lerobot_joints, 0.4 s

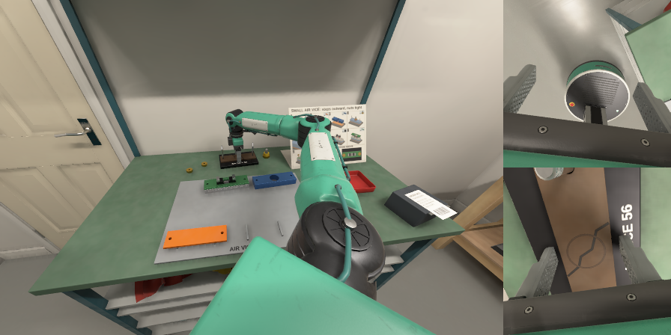R joints 98 74 -104 69 -86 85 -50, 566 -685 30, -1 0 -100, -70 71 0, 70. L joints 127 27 -113 69 122 -98 37, 671 208 326, 0 0 -100, 0 -100 0, 110. Torso joints 562. Base. Head -58 36. Camera 102 -76 509, 43 -69 -59, -85 -53 0
{"right_j1.pos": 97.7, "right_j2.pos": 74.1, "right_j3.pos": -103.8, "right_j4.pos": 69.4, "right_j5.pos": -86.0, "right_j6.pos": 84.9, "right_j7.pos": -49.5, "right_grip.pos": 63, "left_j1.pos": 127.2, "left_j2.pos": 27.3, "left_j3.pos": -113.3, "left_j4.pos": 69.1, "left_j5.pos": 121.9, "left_j6.pos": -97.7, "left_j7.pos": 37.2, "left_grip.pos": 100, "t1.pos": 561.7, "forward.pos": 0.0, "left.pos": 0.0, "turn_left.pos": 0.0, "pan.pos": -58.0, "tilt.pos": 35.7}

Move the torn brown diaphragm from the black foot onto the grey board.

{"right_j1.pos": 97.7, "right_j2.pos": 74.0, "right_j3.pos": -103.8, "right_j4.pos": 69.1, "right_j5.pos": -85.9, "right_j6.pos": 85.0, "right_j7.pos": -49.7, "right_grip.pos": 26, "left_j1.pos": 127.2, "left_j2.pos": 27.3, "left_j3.pos": -113.3, "left_j4.pos": 69.1, "left_j5.pos": 121.9, "left_j6.pos": -97.8, "left_j7.pos": 37.2, "left_grip.pos": 100, "t1.pos": 561.7, "forward.pos": 0.0, "left.pos": 0.0, "turn_left.pos": 0.0, "pan.pos": -58.0, "tilt.pos": 35.7}
